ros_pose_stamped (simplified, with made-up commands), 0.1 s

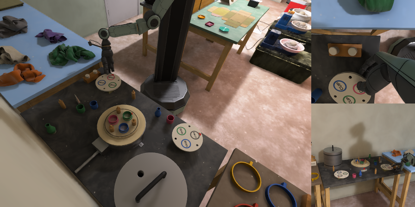R 411 -515 52, 91 20 -38, -37 -8 -93, 22, tips 19 35 149, 31 77 150, 8 76 150, -14 48 80. Base. Camera 1291 -278 816, -63 9 -78, 5 100 8
pose: {position: {x: 0.4109, y: -0.5149, z: 0.0516}, orientation: {x: -0.646, y: 0.519, z: -0.351, w: 0.435}}
gripper: {position: 0.0219}
thumb: {thumb_x: 0.0194, thumb_y: 0.0355, thumb_z: 0.1486}
index: {index_x: 0.0307, index_y: 0.0765, index_z: 0.1502}
middle: {middle_x: 0.0084, middle_y: 0.0765, middle_z: 0.1500}
ring: {ring_x: -0.0135, ring_y: 0.0484, ring_z: 0.0796}
base: {forward: 0.0000, left: 0.0000, turn_left: 0.000}

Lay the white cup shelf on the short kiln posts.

pose: {position: {x: 0.4141, y: -0.5146, z: 0.0513}, orientation: {x: -0.646, y: 0.520, z: -0.352, w: 0.435}}
gripper: {position: 0.0120}
thumb: {thumb_x: 0.0194, thumb_y: 0.0405, thumb_z: 0.1486}
index: {index_x: 0.0307, index_y: 0.0706, index_z: 0.1502}
middle: {middle_x: 0.0084, middle_y: 0.0713, middle_z: 0.1500}
ring: {ring_x: -0.0135, ring_y: 0.0484, ring_z: 0.0798}
base: {forward: 0.0001, left: 0.0000, turn_left: 0.000}
